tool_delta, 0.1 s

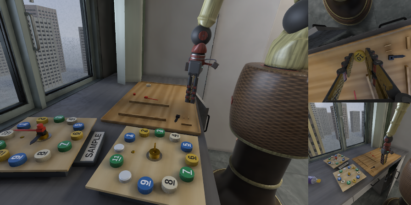R 195 262 703, 0 100 1, -40 1 -91, 31. Base. Camera 334, 2 39 92, 100 -5 0

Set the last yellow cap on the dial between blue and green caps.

R496550482500501506497 B500500500
